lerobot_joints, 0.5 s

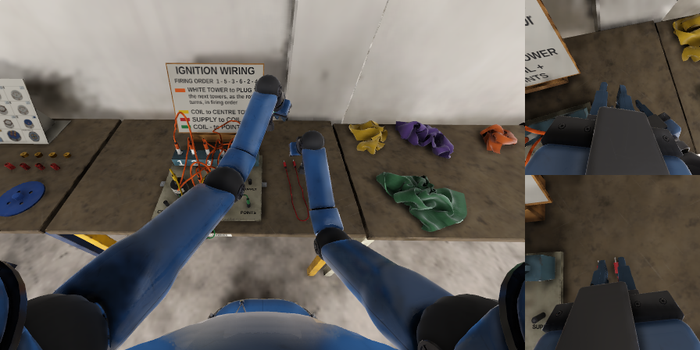R joints -6 30 86 0 -80 0, 722 -147 80, 58 6 -81, 11 -99 0, 22. L joints -21 59 55 3 -79 -4, 790 -74 220, 53 -26 -81, -44 -90 0, 21. Torso joints 617. Base. Head 0 52. Camera 106 0 710, 61 0 -79, 0 -100 0
{"right_j1.pos": -6.1, "right_j2.pos": 29.8, "right_j3.pos": 85.7, "right_j4.pos": 0.1, "right_j5.pos": -79.5, "right_j6.pos": 0.1, "right_grip.pos": 23, "left_j1.pos": -21.4, "left_j2.pos": 59.4, "left_j3.pos": 55.0, "left_j4.pos": 2.9, "left_j5.pos": -78.5, "left_j6.pos": -4.1, "left_grip.pos": 22, "t1.pos": 617.4, "forward.pos": 0.0, "left.pos": 0.0, "turn_left.pos": 0.0, "pan.pos": 0.1, "tilt.pos": 52.0}

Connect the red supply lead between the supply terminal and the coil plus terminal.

{"right_j1.pos": -5.8, "right_j2.pos": 26.8, "right_j3.pos": 80.1, "right_j4.pos": 0.3, "right_j5.pos": -72.0, "right_j6.pos": -0.8, "right_grip.pos": 23, "left_j1.pos": -21.4, "left_j2.pos": 59.4, "left_j3.pos": 55.1, "left_j4.pos": 2.9, "left_j5.pos": -78.6, "left_j6.pos": -4.0, "left_grip.pos": 22, "t1.pos": 617.4, "forward.pos": 0.0, "left.pos": 0.0, "turn_left.pos": 0.0, "pan.pos": 0.1, "tilt.pos": 52.0}
